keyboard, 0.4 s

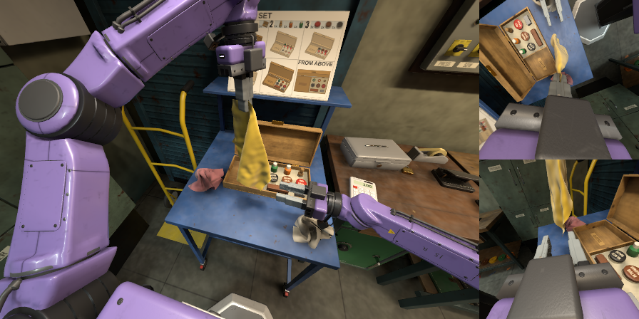R 131 415 289, -91 14 39, 39 0 92, 36. L 13 175 375, 9 99 -11, -78 0 -63, 2. Base. Camera 1412, 0 69 72, 100 0 0

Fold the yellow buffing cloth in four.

R> a11 f5 w2 i1 q1 j2 L> a2 r9 w5 e6 x2
